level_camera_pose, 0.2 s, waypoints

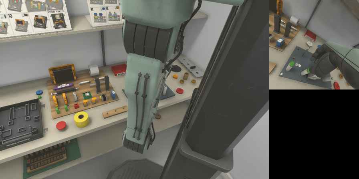R 104 635 750, 0 100 0, -24 0 97, 21, tips 20 36 148, 31 76 150, 8 76 149, -13 48 80. Base. Camera 747, 4 67 75, 100 -6 0
R526659437500600500476500597021t500500500i500500500m500500500r500500500 B500500500

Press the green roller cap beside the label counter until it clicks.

R526665438500600500476500597021t500499501m500501500
